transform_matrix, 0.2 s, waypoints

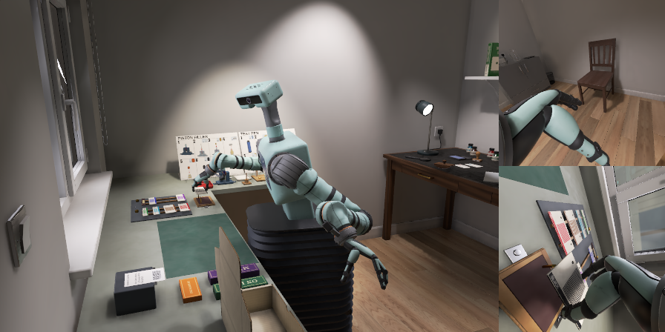R 414 -414 66, 10 -43 -90, 98 21 1, 37, tips 13 5 105, 12 72 105, 5 38 53. L -48 628 116, 23 52 -82, 91 -42 -2, 81, tips 13 10 103, 18 -89 104, 3 -90 105. Base. Camera 316 1463 649, -9 -97 -24, -100 9 -2
right matrix: -0.183 0.978 0.101 0.414 0.878 0.209 -0.431 -0.414 -0.443 0.010 -0.896 0.066; gripper: 0.037; thumb: 0.013 0.005 0.105; index: 0.012 0.072 0.105; middle: 0.005 0.038 0.053
left matrix: 0.358 0.906 0.226 -0.048 0.739 -0.423 0.524 0.628 0.571 -0.020 -0.821 0.116; gripper: 0.081; thumb: 0.013 0.010 0.103; index: 0.018 -0.089 0.104; middle: 0.003 -0.090 0.105
base: 0.000 0.000 0.000

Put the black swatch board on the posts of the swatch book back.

right matrix: -0.189 0.978 0.086 0.397 0.880 0.207 -0.427 -0.412 -0.436 -0.005 -0.900 0.054; gripper: 0.022; thumb: 0.013 0.019 0.104; index: 0.014 0.057 0.104
left matrix: 0.358 0.906 0.226 -0.048 0.740 -0.423 0.524 0.628 0.570 -0.021 -0.822 0.116; middle: 0.003 -0.089 0.105
